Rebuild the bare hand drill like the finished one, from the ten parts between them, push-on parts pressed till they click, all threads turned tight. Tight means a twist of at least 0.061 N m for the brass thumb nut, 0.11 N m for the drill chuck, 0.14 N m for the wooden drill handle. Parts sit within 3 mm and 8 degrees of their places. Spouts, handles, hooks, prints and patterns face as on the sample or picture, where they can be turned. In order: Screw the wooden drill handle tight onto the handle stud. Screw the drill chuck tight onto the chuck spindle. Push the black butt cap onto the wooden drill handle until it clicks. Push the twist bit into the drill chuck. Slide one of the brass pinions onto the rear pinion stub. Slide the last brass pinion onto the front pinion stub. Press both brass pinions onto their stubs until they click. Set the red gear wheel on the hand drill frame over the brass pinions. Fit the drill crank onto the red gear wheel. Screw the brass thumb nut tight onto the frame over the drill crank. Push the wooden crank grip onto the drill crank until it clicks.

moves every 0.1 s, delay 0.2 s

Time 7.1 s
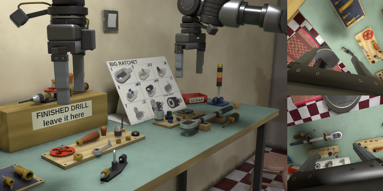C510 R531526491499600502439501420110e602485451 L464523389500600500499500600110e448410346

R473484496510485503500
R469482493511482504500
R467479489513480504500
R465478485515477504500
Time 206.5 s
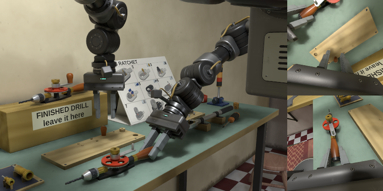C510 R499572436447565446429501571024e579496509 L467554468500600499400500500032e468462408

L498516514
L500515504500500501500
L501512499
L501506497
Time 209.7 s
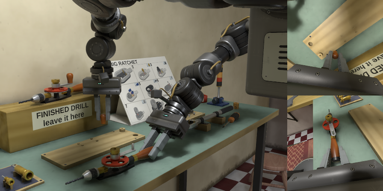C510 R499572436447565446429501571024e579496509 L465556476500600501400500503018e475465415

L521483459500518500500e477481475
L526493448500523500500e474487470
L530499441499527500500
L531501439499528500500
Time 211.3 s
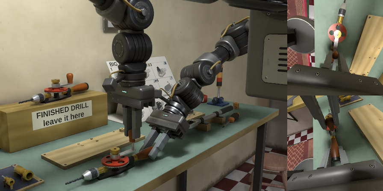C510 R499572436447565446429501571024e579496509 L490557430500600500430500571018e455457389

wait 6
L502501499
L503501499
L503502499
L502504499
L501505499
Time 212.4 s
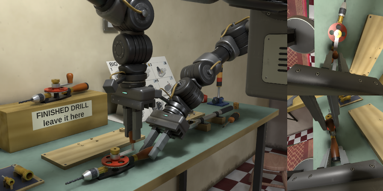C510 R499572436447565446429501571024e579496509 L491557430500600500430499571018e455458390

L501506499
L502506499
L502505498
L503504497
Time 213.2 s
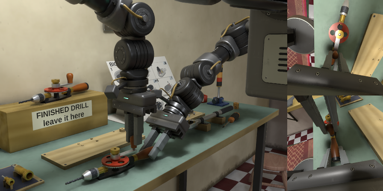C510 R499572436447565446429501571024e579496509 L491560429500600501430499571018e455460390

L502506499
L501506499
L501506499
L501507499
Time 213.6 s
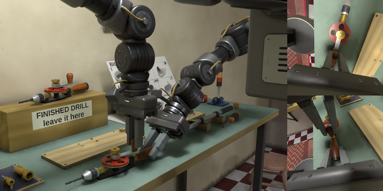C510 R499572436447565446429501571024e579496509 L492562429500600500430499571018e455462391

L501508499
L501509499
R501501500500500500500 L500501499
hold
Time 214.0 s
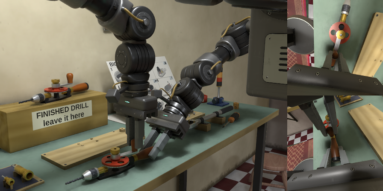C510 R499572436447565446429501571024e579496509 L492563429499600501430499571018e455462391

L501501499
hold
hold
hold
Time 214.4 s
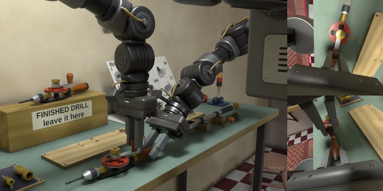C510 R499572436447565446429501571024e579496509 L492562429500600501430499571018e455462391

R500501500500500500516 L501501498500500500512
hold
R501500499
R501500498
R501500499 L502499499
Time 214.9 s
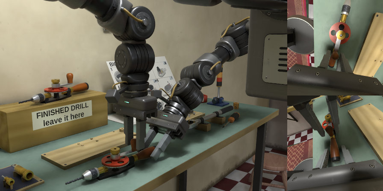C510 R499572436447565445429501571040e579496509 L492563429500600501430499571030e455462390

R502499501 L502496499
R505496503 L501491499
R508492506 L499483498
R513486509 L496473495500500500530
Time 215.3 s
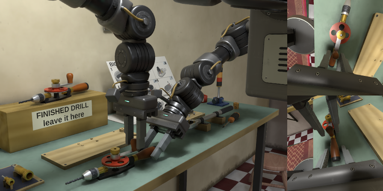C510 R500571437447565446429501571040e580496510 L492561429500600501430499571030e455461390

R518478515 L490461489
R523470520500500500519 L484454483
R526465522 L480456479e492468466
R527463522 L481463480
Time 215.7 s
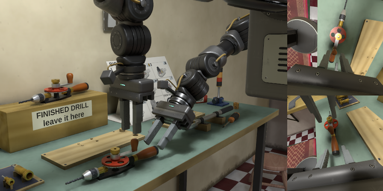C510 R506563443447565446430501571040e587489516 L488547425500600501430499571046e453451382

R524465520 L484473484
R520471516 L490483489499500500500
R513480511
R508489506
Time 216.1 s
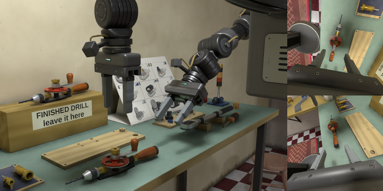C510 R515550451446565446430501571059e599478522 L481535419500600501430500571060e451442370

R504496502
R502499500
hold
hold
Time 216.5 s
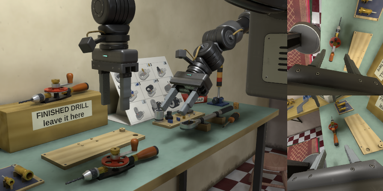C510 R517546453447565445429502571059e602476524 L481535418500600500430500571060e451441370

hold
hold
hold
hold
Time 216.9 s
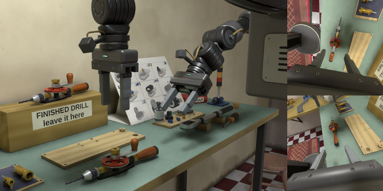C510 R517546453447565445429502571059e602476523 L481535418500600500430500571060e451441370

hold
hold
L501500499
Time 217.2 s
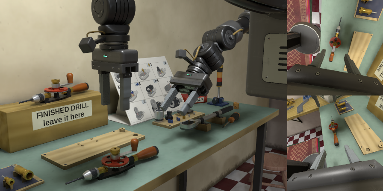C510 R517546453447565445429502571059e602476523 L481535418500600500430500571060e451441370

done
